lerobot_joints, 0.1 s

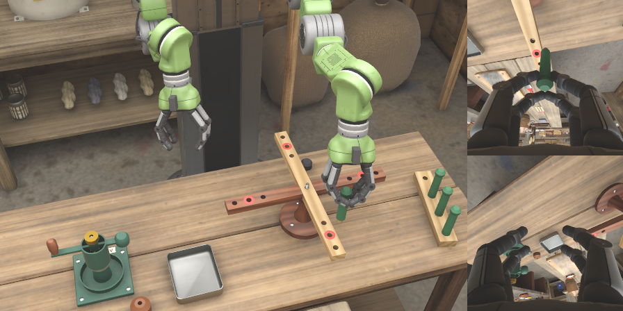R joints 0 -38 44 122 127 139 64, 381 -198 1002, 34 0 -94, 43 89 15, 55, tips 19 -35 146, 18 36 147, -18 35 146, -18 -35 147. L joints -10 18 52 44 144 113 50, 679 89 1046, 35 -8 -93, 22 98 0, 13, tips 18 14 146, 18 -15 146, -18 -6 143, -18 6 143. Torso joints 788. Base. Camera 1383 -349 2003, -67 18 -72, 26 97 0
{"right_j1.pos": -0.2, "right_j2.pos": -37.9, "right_j3.pos": 44.1, "right_j4.pos": 122.0, "right_j5.pos": 126.9, "right_j6.pos": 138.6, "right_j7.pos": 64.0, "right_grip.pos": 44, "right_thumb_x.pos": 18.7, "right_thumb_y.pos": -35.4, "right_thumb_z.pos": 146.4, "right_index_x.pos": 18.4, "right_index_y.pos": 35.9, "right_index_z.pos": 146.9, "right_middle_x.pos": -18.4, "right_middle_y.pos": 35.3, "right_middle_z.pos": 146.2, "right_ring_x.pos": -18.4, "right_ring_y.pos": -35.2, "right_ring_z.pos": 146.6, "left_j1.pos": -9.7, "left_j2.pos": 18.0, "left_j3.pos": 52.3, "left_j4.pos": 43.6, "left_j5.pos": 144.2, "left_j6.pos": 113.2, "left_j7.pos": 50.2, "left_grip.pos": 10, "left_thumb_x.pos": 18.4, "left_thumb_y.pos": 13.7, "left_thumb_z.pos": 146.0, "left_index_x.pos": 18.4, "left_index_y.pos": -15.1, "left_index_z.pos": 146.0, "left_middle_x.pos": -18.4, "left_middle_y.pos": -5.5, "left_middle_z.pos": 142.5, "left_ring_x.pos": -18.4, "left_ring_y.pos": 5.5, "left_ring_z.pos": 142.5, "t1.pos": 787.9, "forward.pos": 0.0, "left.pos": 0.0, "turn_left.pos": 0.0}

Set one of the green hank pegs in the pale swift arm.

{"right_j1.pos": -0.1, "right_j2.pos": -37.9, "right_j3.pos": 44.1, "right_j4.pos": 122.0, "right_j5.pos": 126.9, "right_j6.pos": 138.6, "right_j7.pos": 64.0, "right_grip.pos": 44, "right_thumb_x.pos": 18.7, "right_thumb_y.pos": -35.6, "right_thumb_z.pos": 146.3, "right_index_x.pos": 18.4, "right_index_y.pos": 35.8, "right_index_z.pos": 147.0, "right_middle_x.pos": -18.4, "right_middle_y.pos": 35.9, "right_middle_z.pos": 146.2, "right_ring_x.pos": -18.4, "right_ring_y.pos": -35.8, "right_ring_z.pos": 146.6, "left_j1.pos": -10.5, "left_j2.pos": 19.3, "left_j3.pos": 51.0, "left_j4.pos": 43.0, "left_j5.pos": 144.4, "left_j6.pos": 112.3, "left_j7.pos": 51.3, "left_grip.pos": 0, "left_thumb_x.pos": 18.4, "left_thumb_y.pos": -2.5, "left_thumb_z.pos": 139.0, "left_index_x.pos": 18.4, "left_index_y.pos": 6.8, "left_index_z.pos": 136.1, "left_middle_x.pos": -18.4, "left_middle_y.pos": 6.6, "left_middle_z.pos": 136.7, "left_ring_x.pos": -18.4, "left_ring_y.pos": -6.6, "left_ring_z.pos": 136.7, "t1.pos": 787.9, "forward.pos": 0.0, "left.pos": 0.0, "turn_left.pos": 0.0}
